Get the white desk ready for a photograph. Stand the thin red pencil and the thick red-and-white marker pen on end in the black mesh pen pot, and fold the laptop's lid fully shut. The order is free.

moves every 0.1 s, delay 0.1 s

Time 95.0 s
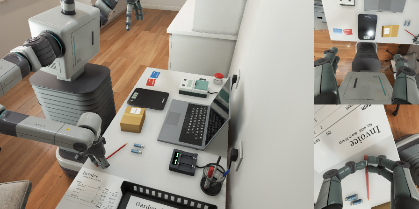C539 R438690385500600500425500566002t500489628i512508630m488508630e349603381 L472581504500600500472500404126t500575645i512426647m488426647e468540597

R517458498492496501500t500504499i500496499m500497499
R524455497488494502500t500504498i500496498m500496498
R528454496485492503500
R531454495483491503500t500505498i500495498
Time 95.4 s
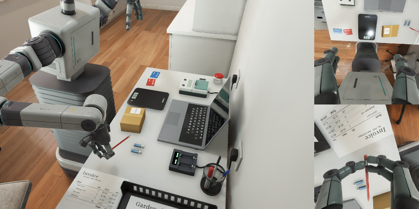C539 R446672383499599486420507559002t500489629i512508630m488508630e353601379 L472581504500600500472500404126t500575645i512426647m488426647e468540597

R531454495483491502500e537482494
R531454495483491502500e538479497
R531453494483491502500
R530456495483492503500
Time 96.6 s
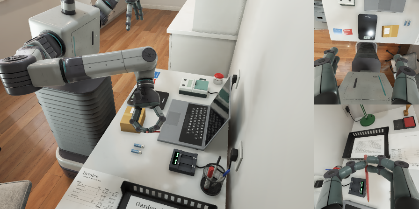C539 R494628372508564423403524510001t500489630i512508631m488508630e399579384 L472581504500600500472500404126t500575645i512426647m488426647e468540597

R546487490483490502500
R547485489483490502500
R546488490482490502500
R547488489482490502500
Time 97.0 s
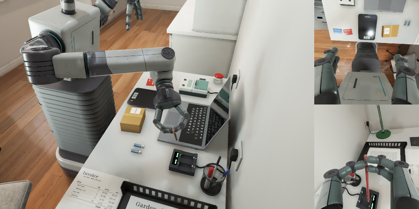C539 R515623367518544412403521491001t500489630i512508631m488508630e413576392 L472582504500600500472500404126t500575645i512426647m488426647e467539597

R546488490483490502500
R545488489483490502500
R543489488484491501500
R540492485486492501500
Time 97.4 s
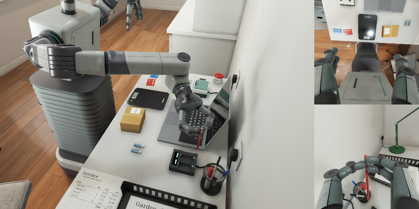C539 R535617362529521407405513473001t500489630i512508631m488508630e426577401 L472581504500600500472500404126t500575645i512426647m488426647e467540597

R530499483490494501500
R521505481493496501500
R511506484
R504506489499498500500
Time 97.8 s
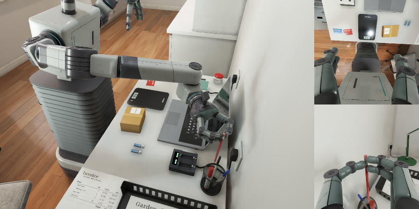C539 R548617355535509407406508466001t500489630i512508631m488508630e435582408 L472582504500600500472500404126t500575645i512426647m488426647e467540597

R500502494
hold
hold
hold
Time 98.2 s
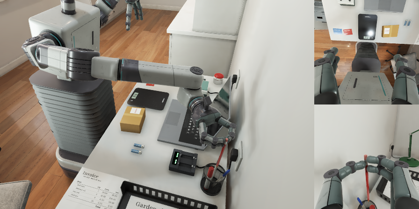C539 R549619352536509407407508464001t500489630i512508631m488508630e436584409 L472581504500600500472500404126t500575645i512426647m488426647e467539597

R499502501
R499507501
R499516502t500505497i500495497m500497499
R498525501
R498533501
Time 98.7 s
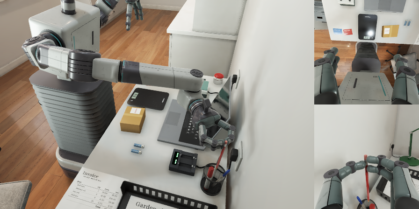C539 R549623352536509407407508464001t500489630i512508631m488508630e437586409 L472581504500600500472500404126t500575645i512426647m488426647e467540597

R499537501
R499541502
R498540502
R498537502e514526517
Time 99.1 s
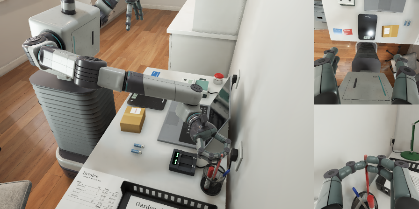C539 R549639352536509407407508464001t500489630i512508631m488508631e440595412 L472582504500600500472500404126t500575645i512426647m488426647e467540597

R498532501e515521521
R499525502
R499516502
R498508501
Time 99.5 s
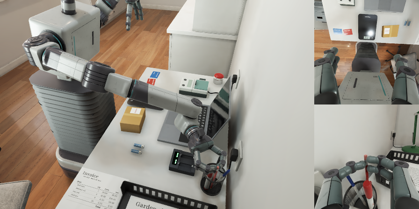C539 R549654352536509407407508464001t500489630i512508631m488508631e444603418 L472581504500600500472500404126t500575645i512426647m488426647e467540597

R498503501t500504497i500496497m500498499
Rt500501499i500499499m500499500
Rt500499500i500501500m500501500
Rt500498500m500502500
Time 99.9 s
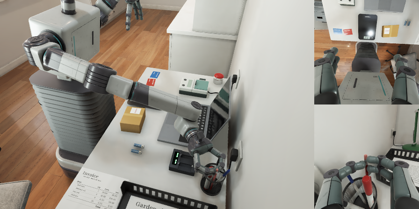C539 R549657352536509407407508464002t500489629i512508631m488508631e445605419 L472581504500600500472500404126t500575645i512426647m488426647e467540597

Rt500498500i500502500m500503500
R498497501t500494500i500507500m500507500
Rt500490501i500511500m500511500
Rt500492500
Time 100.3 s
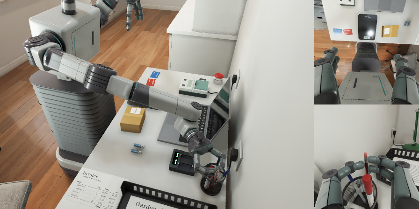C539 R549657353536509407407508464007t500486630i512510631m488511631e445605419 L472582504500600500473500404126t500575645i512426647m488426647e467540597

hold
hold
hold
hold
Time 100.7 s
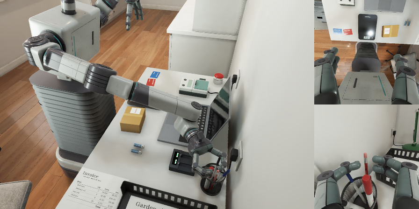C539 R549657352536509407407508464024t500478629i512520631m488520631e445605419 L472581504500600500472500404126t500575645i512426647m488426647e467540597

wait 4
R497497501
hold
hold
hold
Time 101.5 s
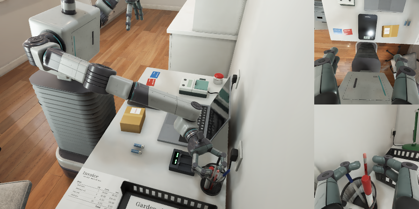C539 R549657352536509407407508464024t500478630i512520631m488520631e445605419 L472581504500600500472500404126t500575645i512426647m488426647e467540597

R497494506t500498500i500502500m500502500
R495489511t500493500i500508500m500508500
R492481518t500488502i500513502m500513502
R490477524t500486507i500514507m500513507
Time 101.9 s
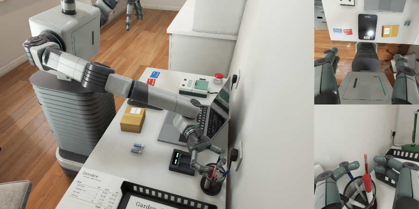C539 R548655355536509407407508464032t500475630i512524631m488524631e444602417 L472582504500600500472500404126t500575645i512426647m488426647e467540597

R491475530502501500500t500483515i500515514m500514514
R493475533505501499500t500487513i500511512m500511512
R499479534509500497500t500492508m500506507
R503484533513500496500i500505503m500505503
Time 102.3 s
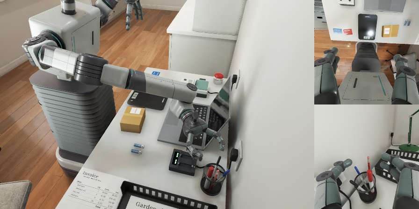C539 R545645368536514408407511465068t500456644i512541644m488541644e441592413 L472581504500600500472500404126t500575645i512426647m488426647e467540597

R507488533516500495500m500504502
R509490533518500495500
R510490534519500494500t500499500
R510489533518500494500t500499500
